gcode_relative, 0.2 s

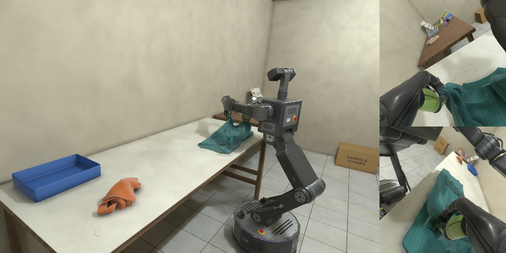R 421 -200 927, 0 2 -100, -23 97 2, 2, tips 16 42 122, 20 60 126, 4 57 125, -13 53 123, -28 53 109. L 611 -155 939, 3 -5 -100, -48 87 -6, 0, tips 16 -46 121, 21 -61 125, 5 -61 125, -12 -57 122, -28 -58 109. Base. Camera -804 1565 1438, 73 -63 -27, -64 -76 5

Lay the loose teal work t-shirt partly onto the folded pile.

T1 G91 G1 X1.2 Y-3.5 Z-9.3 A0.0 B0.0 C0.0 S0.0
T2 G91 G1 X-1.9 Y-7.6 Z-8.9 A-0.9 B-0.5 C0.5 S0.0
